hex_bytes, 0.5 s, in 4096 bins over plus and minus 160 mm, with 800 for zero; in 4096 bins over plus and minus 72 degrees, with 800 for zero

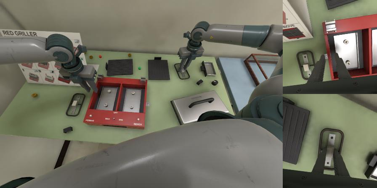R 281 568 509, 0 100 -1, 99 0 17, 21. L -263 498 303, 0 100 1, 100 0 -8, 30. Base. Camera 589, 0 87 49, 100 0 0

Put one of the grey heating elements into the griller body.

7FB8036CC800800800E7E7155F67BE7F47FF800BA2800800802
